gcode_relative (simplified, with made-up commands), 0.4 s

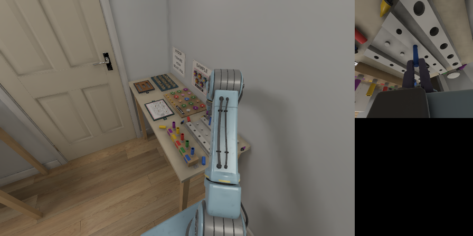R 537 -338 65, -12 6 -99, -50 -87 0, 10. Camera 15 147 664, 67 -34 -66, -45 -89 0

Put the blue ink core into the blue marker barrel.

G91 G1 X-17.4 Y26.0 Z34.9 A0.0 B0.0 C0.0 S7.1
